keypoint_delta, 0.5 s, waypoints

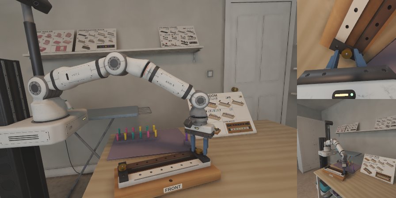R 201 321 547, 0 100 0, -75 0 66, 41. Base. Camera 406, -1 15 99, 100 6 0

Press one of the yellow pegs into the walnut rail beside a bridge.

R493479505500501501499501501 B501500500
